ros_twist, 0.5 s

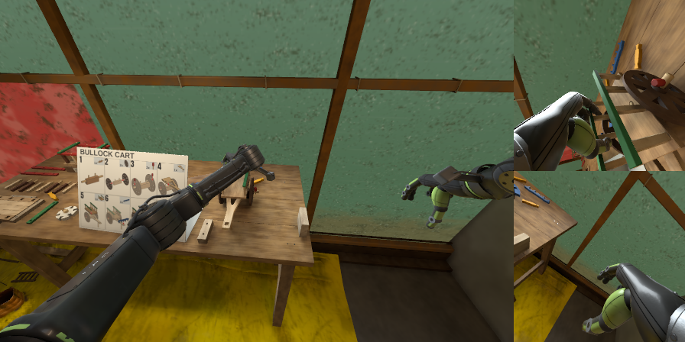R 482 -391 214, 0 0 -100, 100 0 0, 80, tips 15 -1 124, 23 94 126, 6 94 125, -10 40 66, -22 39 59. L 682 177 132, 0 63 -77, -100 -3 -3, 27, tips 15 -18 124, 17 -75 125, 6 -45 62, -10 -43 56, -22 -41 51. Base. Camera 109 6 581, 81 7 -58, 8 -100 0

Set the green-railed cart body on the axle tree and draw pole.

right_twist: {linear: {x: 0.000, y: 0.000, z: 0.000}, angular: {x: 0.00, y: 0.00, z: 0.00}}
right_gripper: {position: 0.080}
right_thumb: {thumb_x: 0.000, thumb_y: 0.000, thumb_z: 0.000}
right_index: {index_x: 0.000, index_y: 0.000, index_z: 0.000}
right_middle: {middle_x: 0.000, middle_y: 0.000, middle_z: 0.000}
right_ring: {ring_x: 0.000, ring_y: 0.000, ring_z: 0.000}
right_little: {little_x: 0.000, little_y: 0.000, little_z: 0.000}
left_twist: {linear: {x: -0.001, y: 0.000, z: -0.007}, angular: {x: 0.00, y: 0.00, z: 0.00}}
left_gripper: {position: 0.012}
left_thumb: {thumb_x: 0.000, thumb_y: 0.000, thumb_z: 0.000}
left_index: {index_x: 0.000, index_y: 0.000, index_z: 0.000}
left_middle: {middle_x: 0.000, middle_y: 0.000, middle_z: 0.000}
left_ring: {ring_x: 0.000, ring_y: 0.000, ring_z: 0.000}
left_little: {little_x: 0.000, little_y: 0.000, little_z: 0.000}
cmd_vel: {linear: {x: 0.000, y: 0.000}, angular: {z: 0.000}}
